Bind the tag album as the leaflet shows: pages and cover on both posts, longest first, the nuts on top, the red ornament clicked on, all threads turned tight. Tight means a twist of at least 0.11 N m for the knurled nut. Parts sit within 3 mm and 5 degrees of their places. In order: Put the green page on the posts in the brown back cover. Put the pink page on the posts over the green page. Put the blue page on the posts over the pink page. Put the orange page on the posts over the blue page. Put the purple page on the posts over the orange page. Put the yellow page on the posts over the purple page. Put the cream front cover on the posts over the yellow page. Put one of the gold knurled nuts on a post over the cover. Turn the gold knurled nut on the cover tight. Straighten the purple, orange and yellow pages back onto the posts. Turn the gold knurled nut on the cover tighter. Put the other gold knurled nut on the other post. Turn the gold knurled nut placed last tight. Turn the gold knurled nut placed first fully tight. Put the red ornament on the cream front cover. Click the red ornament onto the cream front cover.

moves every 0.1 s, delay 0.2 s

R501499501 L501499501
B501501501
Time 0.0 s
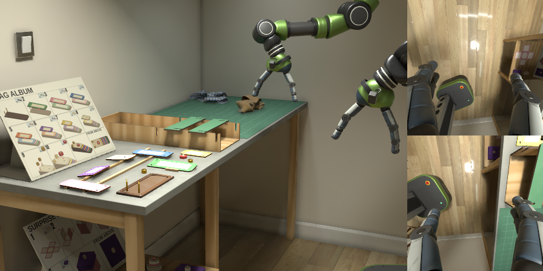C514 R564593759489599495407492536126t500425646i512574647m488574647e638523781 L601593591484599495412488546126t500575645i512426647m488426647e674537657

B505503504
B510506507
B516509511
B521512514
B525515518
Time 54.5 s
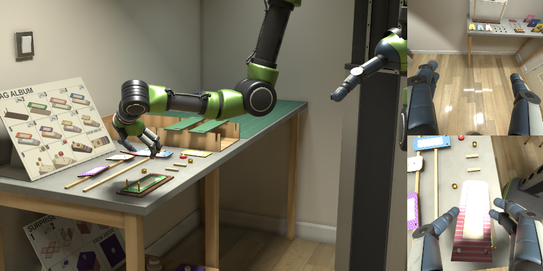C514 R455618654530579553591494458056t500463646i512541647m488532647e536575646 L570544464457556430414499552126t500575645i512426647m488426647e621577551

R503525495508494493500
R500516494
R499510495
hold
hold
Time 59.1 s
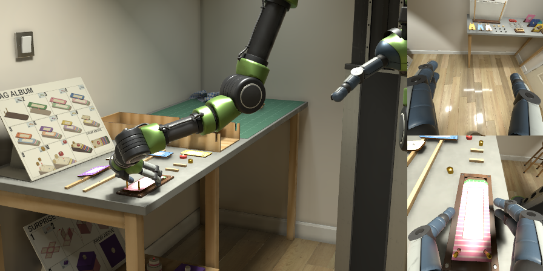C514 R455637647533563570594487468075t500452646i512541647m488546647e527571638 L570544464457556430414499552126t500575645i512426647m488426647e621577551

R501499500t500509501m500494500
Rt500507501m500496500
hold
hold
R500492501500501500500
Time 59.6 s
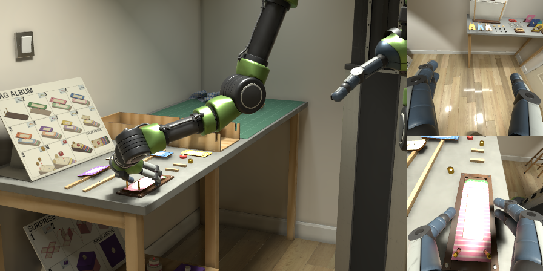C514 R455637647532563571594487469068t500456645i512541647m488542647e527571638 L570544464457556430414499552126t500575645i512426647m488426647e621577551

R500485502499502501500
R500481508495507504500
R500482514489514506500
R500485521484522510500
R500488527480528512500
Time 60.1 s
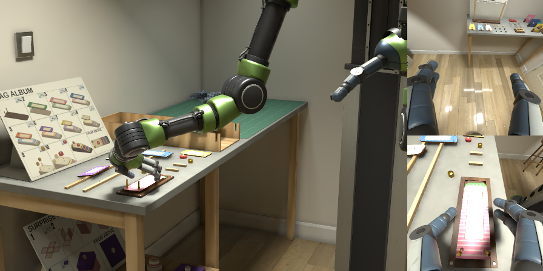C514 R455633648534566568593488465067t500458646i512541647m488542646e528572639 L570544464457557430414499552126t500575645i512426647m488426647e621577551

R500490530478533514500
R500491532477536515500
R500493532478538515500
R501494533478539515500
R501494533479541515500
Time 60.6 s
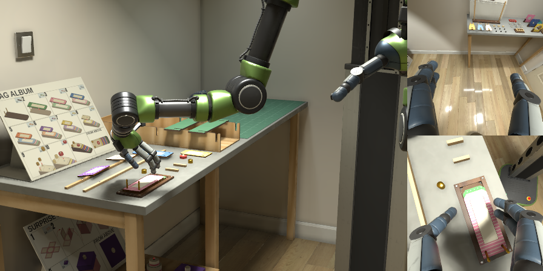C514 R455629657540587530574489433067t500458646i512541647m488542646e529573646 L570544464457556430414499552126t500575645i512426647m488426647e621577551

R502495534479542515500
R502496535480544515500
R503497535480545515500
R503497535481547514500
R504498535481549513500
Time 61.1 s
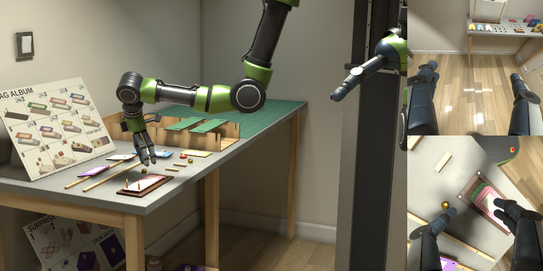C514 R455628669524595483530476408067t500458646i512541647m488542646e532574655 L570544464457556430414499552126t500575645i512426647m488426647e621577551

R504498536481551512500
R504499536480552512500
R504499536480554511500
R505500536480555510500
R504500536479556509500
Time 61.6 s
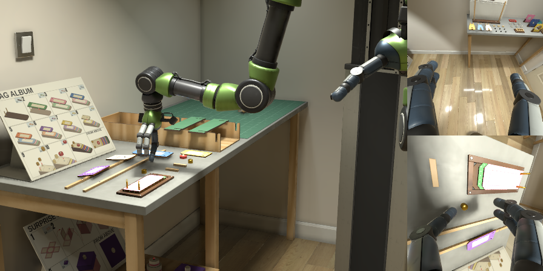C514 R455627683483587454473451417067t500458646i512541647m488542646e538575661 L570544464457556430414499552126t500575645i512426647m488426647e621577551

R504500536479557508500
R504501536478557507500
R504501536477557506500
R504502536476557505500
R503502535474557504500
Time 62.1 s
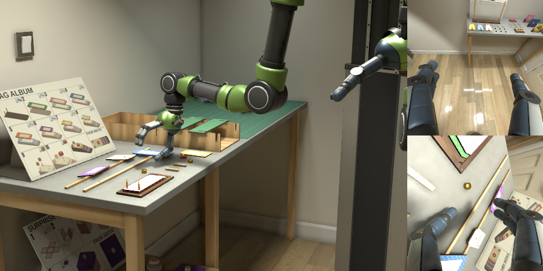C514 R455627697439569462435429474067t500458646i512541647m488542646e546577662 L570544464457556430414499552126t500575645i512426647m488426647e621577551

R503502535473556503500
R502502535471555503500
R502502536470554502500
R501503536468554502500
R501503536466552502500
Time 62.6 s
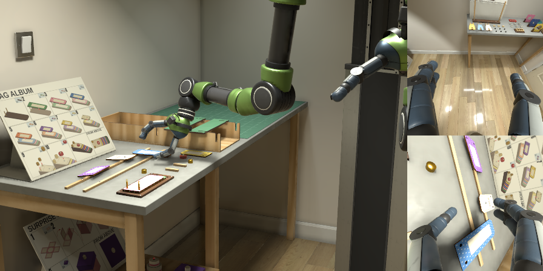C514 R454627711418558497448430550067t500458646i512541647m488542646e551577661 L570544464457556430414499552126t500575645i512426647m488426647e621577551

R501504536465550503500
R501504533467545503500
R501504529471538503500
R501504522476529503500
R501504517482521503500
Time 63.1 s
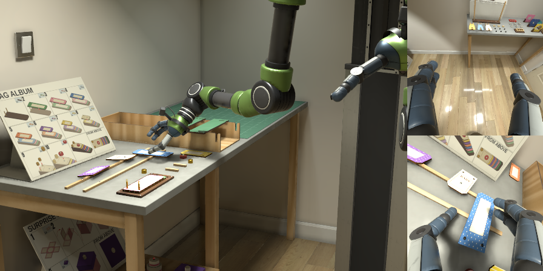C514 R454629726425561525502464593067t500458646i512541647m488542646e551577662 L570544464457556430414499552126t500575645i512426647m488426647e621577551

R501504511488514502500
R501503507493508501500
R501502504496504501500
hold
hold
